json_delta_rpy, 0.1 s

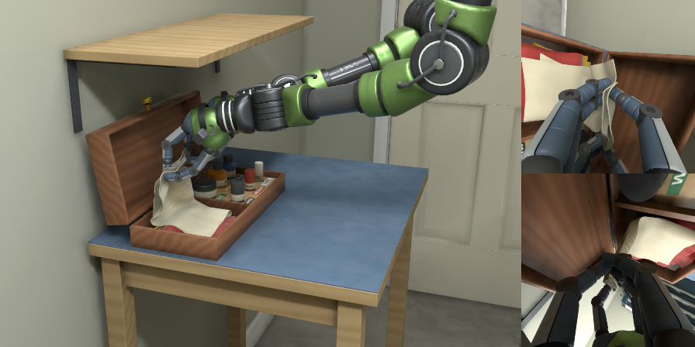R 634 101 147, 54 48 -69, -81 7 -59, 0, tips 0 -3 144, 12 0 145, -12 9 146. L 637 187 139, 61 21 -77, 77 5 63, 0, tips 0 6 145, 12 -4 147, -12 -4 148. Base. Camera 86 1276 559, 30 -89 -33, -95 -32 0

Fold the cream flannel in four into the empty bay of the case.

{"right": {"position": {"x": -2.2, "y": 0.1, "z": -4.7}, "rotation": {"roll": -0.1, "pitch": 1.8, "yaw": -0.1}}, "left": {"position": {"x": -0.9, "y": 0.1, "z": -3.9}, "rotation": {"roll": 0.2, "pitch": 2.0, "yaw": 0.0}}}
